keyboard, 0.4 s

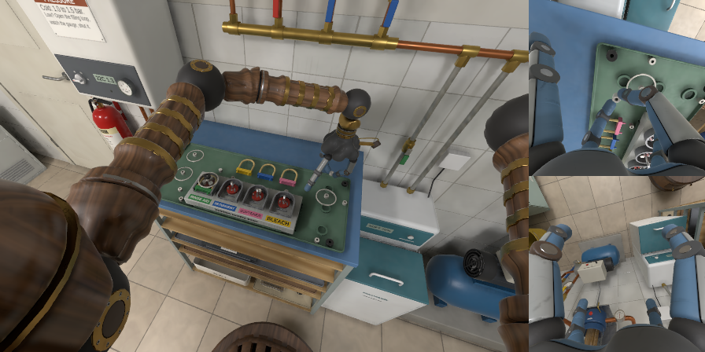R 818 450 152, 0 100 0, -25 0 97, 195, tips 0 -110 179, 109 0 179, 0 109 179, -109 0 179. L 254 615 564, 0 100 1, 63 0 -78, 12, tips 0 15 179, 136 0 166, 0 -16 179, -135 0 167. Base. Camera 709, 0 75 66, 100 0 0

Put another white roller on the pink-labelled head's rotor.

L> a82 r20 s22 e10 x12 index 1 0 0 ring -3 0 -2
